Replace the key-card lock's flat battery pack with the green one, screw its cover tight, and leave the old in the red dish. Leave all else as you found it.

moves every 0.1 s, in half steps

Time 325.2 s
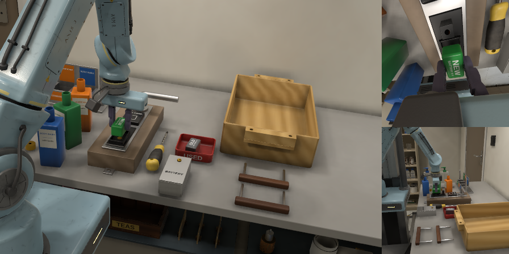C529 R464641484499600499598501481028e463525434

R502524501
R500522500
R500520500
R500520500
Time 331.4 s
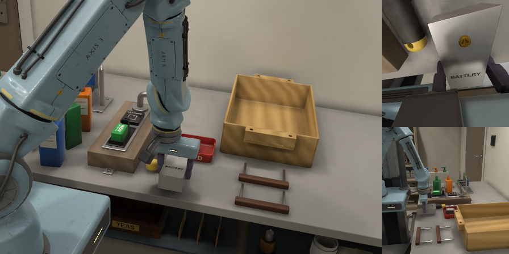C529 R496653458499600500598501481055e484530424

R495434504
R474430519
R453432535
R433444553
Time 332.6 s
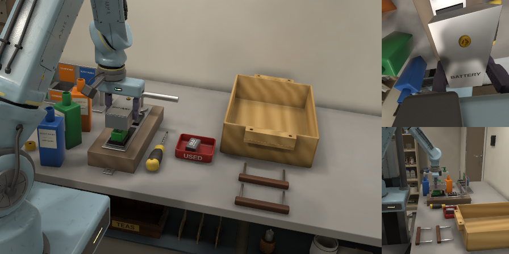C529 R461633485499600499598500482055e460521429

R489518509
R499512502
R500504500
hold
hold
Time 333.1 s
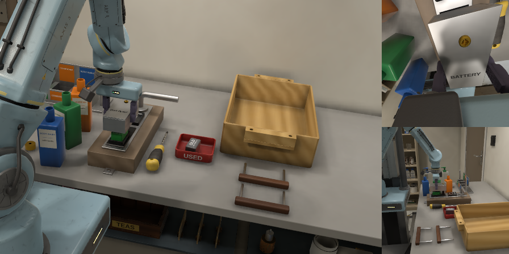C529 R460635486499600499598500481055e460522432

R502514501
R502526501
R502530501
R500526500503500500500
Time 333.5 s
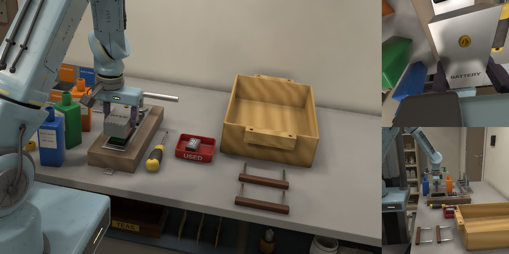C529 R461639486499600499598500481055e461524435

R498524499
R498518499500500500500
R500510500
hold
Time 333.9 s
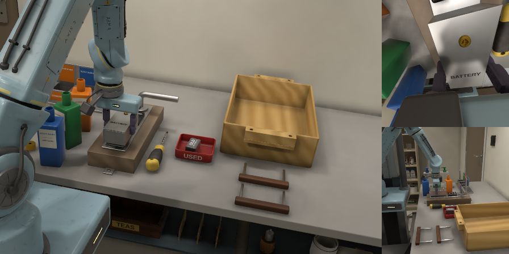C529 R460644486499600499598501481055e462526437

hold
R502496501
R502494501
R500498500
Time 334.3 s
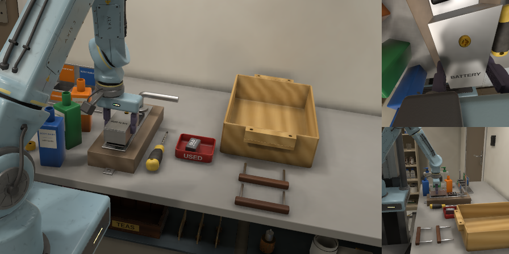C529 R461643486499600500598501481055e462526437

R500504500
hold
R500500500
hold
hold
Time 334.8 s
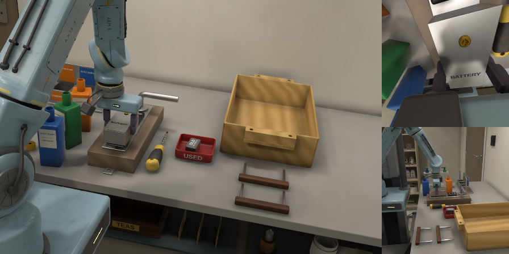C529 R460644486499600500598501481055e462526437

R500496500
R500494500
R500498500
R500504500
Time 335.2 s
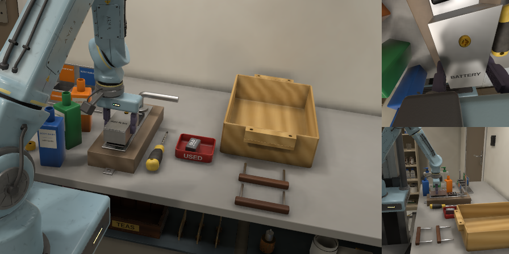C529 R460643486499600500598501481055e462526437

hold
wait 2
R500502500
R500506500
R500508500
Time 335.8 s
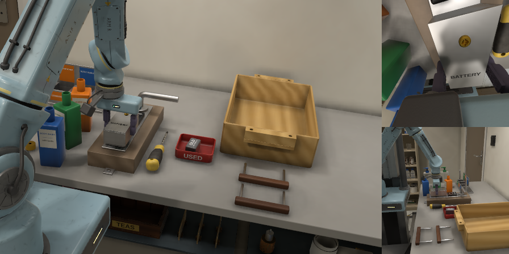C529 R460644486499600500598501481055e462527438

R500508500
R500508500
R500506500
hold
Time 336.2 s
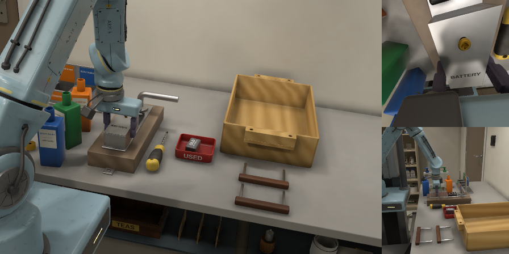C529 R460646486499600500598501481055e462527439

R498502499
hold
hold
R499502502500500500512
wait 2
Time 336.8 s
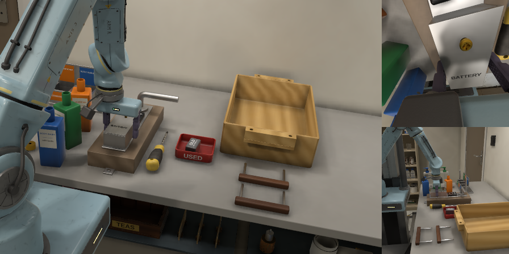C529 R460646486499600499598501481067e462528439

hold
R498498499
R494496501
R494482501
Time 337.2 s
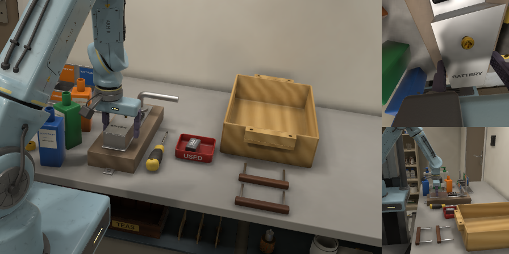C529 R459646486499600499598501481068e462527439

R497462500
R507444497
R520430492
R546444481
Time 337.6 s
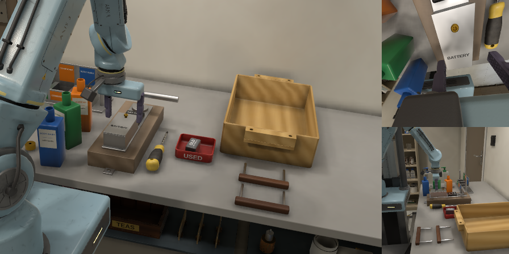C529 R463633485500600500598500481068e460522431

R576476468500498500500
R597506463500496500475
R599524460
R576542468
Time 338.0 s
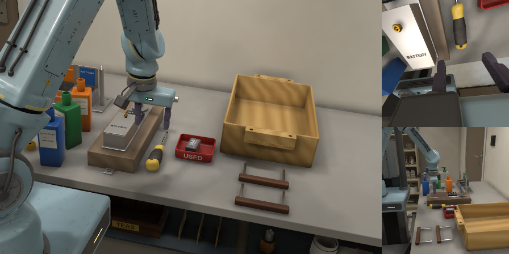C529 R483635477499600500599501483053e469521424

R542562483
R516568494
R503552500
R498530499500500500500
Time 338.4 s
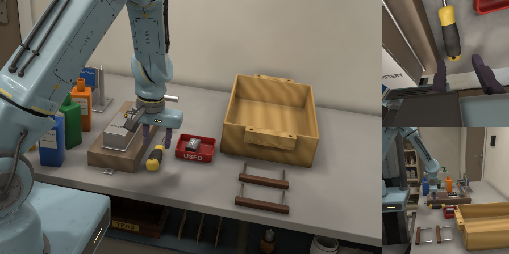C529 R486647475499600500599501483043e476528429

R498512499
hold
hold
hold
R500520503
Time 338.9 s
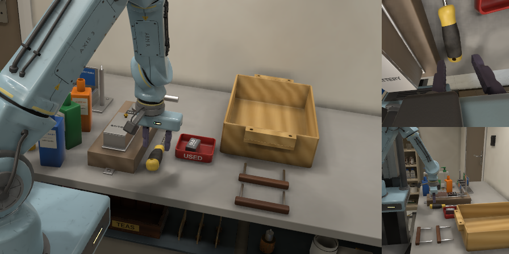C529 R486648475499600500599501483043e476529430

R500540503500498500500
R499550502
R499548502
R502540501
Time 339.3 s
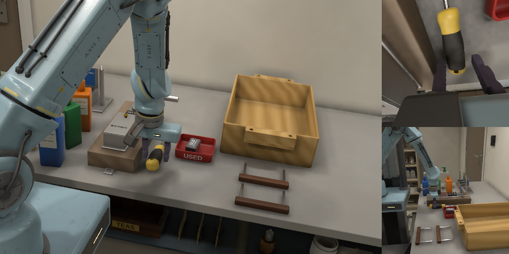C529 R486657476499600500599501484043e479534436

R503528500
R502514497
hold
R500500500
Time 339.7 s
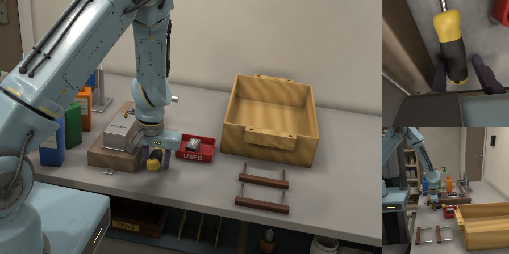C529 R486661475499600500599501484043e480537439

R499498502500500500460
R499500502500500500460
R500500500500500500460
hold
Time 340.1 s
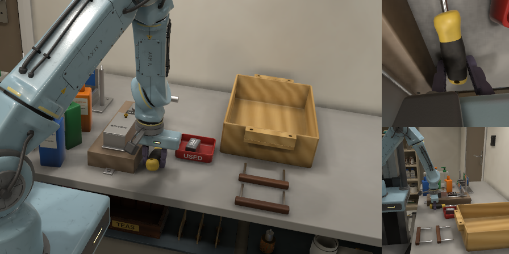C529 R486661476499600500599501484033e479537439

hold
hold
hold
hold
R502478497494498501500
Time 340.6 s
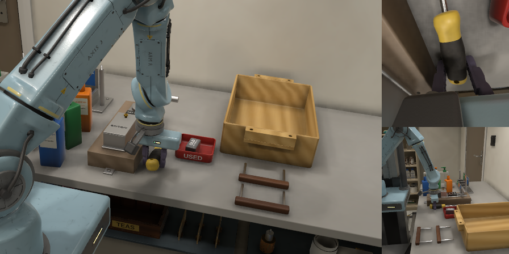C529 R486661476499600500599501484032e479537439

R509456494489492502500
R527442482484480501500
R548442470480464501500
R567448464478450499500
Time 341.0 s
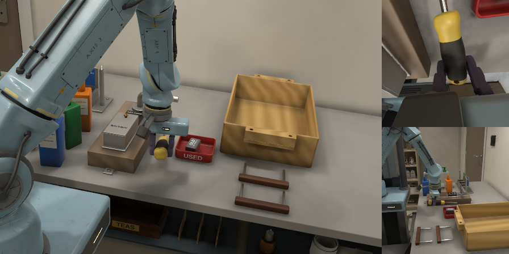C529 R492650472499599488600501499032e481532432

R580454466477440498500
R582462475477434494500
R579466485480430491500
R572470499481430489500
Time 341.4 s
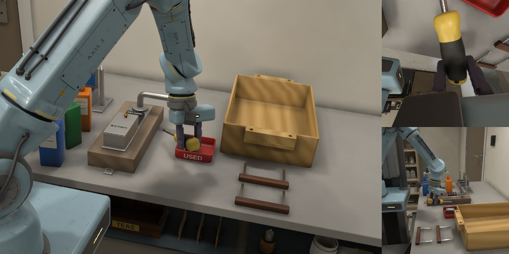C529 R510641466513596474588501547032e483531428

R563474511482430487500
R553480523486430485500
R541486529490432486500
R527492531494436488500
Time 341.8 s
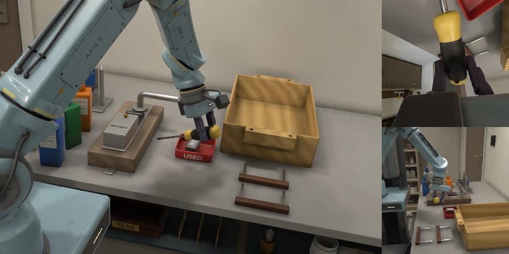C529 R522637470536590476553501585032e481531430

R511498533495442489504
R495502528497456490500
R481504523499470494500
R472488515502486504500
